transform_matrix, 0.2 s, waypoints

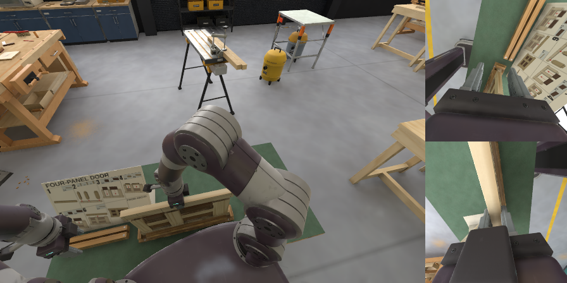R 303 -18 1041, 0 -1 -100, -98 19 0, 24. L 299 330 1066, -1 -1 -100, 100 -1 -1, 54. Base. Camera 13 -30 1703, 60 -27 -75, -41 -91 0
right matrix: -0.194 -0.981 0.002 0.303 -0.981 0.194 -0.009 -0.018 0.009 -0.004 -1.000 1.041; gripper: 0.024
left matrix: 0.009 1.000 -0.007 0.299 1.000 -0.009 -0.007 0.330 -0.007 -0.007 -1.000 1.066; gripper: 0.054
base: 0.000 0.000 0.000

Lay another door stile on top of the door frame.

right matrix: -0.194 -0.981 0.003 0.302 -0.981 0.194 -0.009 -0.017 0.008 -0.005 -1.000 1.040; gripper: 0.000
left matrix: 0.009 1.000 -0.008 0.299 1.000 -0.009 -0.008 0.330 -0.008 -0.008 -1.000 1.066
